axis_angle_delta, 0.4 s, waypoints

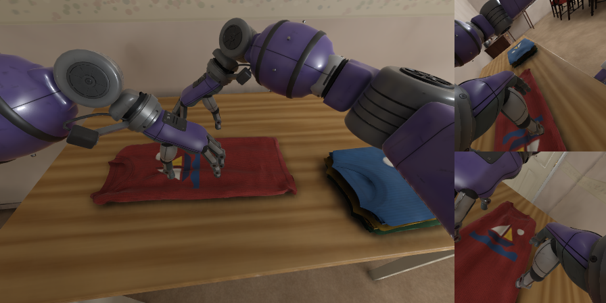R 603 26 84, 0 0 -100, 2 100 0, 84, tips 15 -3 124, 21 95 127, 4 96 125, -13 97 122. L 444 38 85, 0 -1 -100, 2 100 -1, 81, tips 15 0 125, 21 -97 126, 4 -96 125, -13 -97 122. Base. Head -6 45. Camera 206 -9 376, 70 -7 -71, -11 -99 0

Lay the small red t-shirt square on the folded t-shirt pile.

right position: 0.1 0.5 -2.8; rotation: 0.69 -0.08 0.72 0.7; gripper: 8.0; thumb: 0.0 0.3 0.0; index: 0.0 0.2 -0.2; middle: 0.0 -0.1 0.0; ring: 0.0 -0.1 0.0
left position: 0.1 -0.5 -2.8; rotation: -0.32 -0.94 0.14 0.1; gripper: 7.8; thumb: 0.0 -0.1 -0.1; index: 0.0 0.2 0.0; middle: 0.0 0.3 0.0; ring: 0.0 0.1 0.0
base: 0.0 0.0 0.0
